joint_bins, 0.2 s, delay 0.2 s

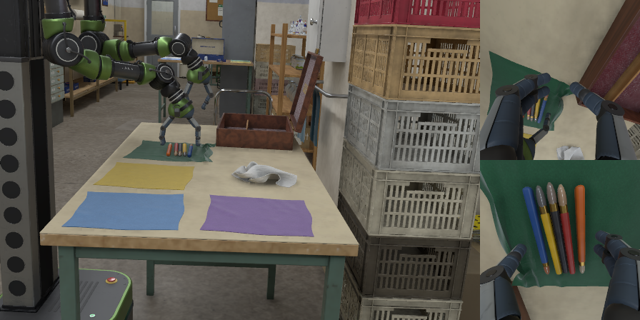R joints -37 -2 83 -28 -50 -134, 441 -4 889, 0 0 -100, -100 -5 0, 106, tips 0 -62 146, 12 61 147, -12 61 147. L joints -9 -7 106 -17 -63 -153, 480 186 992, -1 0 -100, 96 26 -1, 30, tips 0 24 146, 12 -23 147, -12 -23 147. Torso joints 834. Base. Camera 666 -1804 1286, -1 97 -25, 100 2 5

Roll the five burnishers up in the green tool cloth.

128 129 124 127 130 130 214 128 128 128 128 128 128 128 128 128 128 128 128 128 128 128 61 128 128 128 128 128 128 128 128 128 128 128 128 128
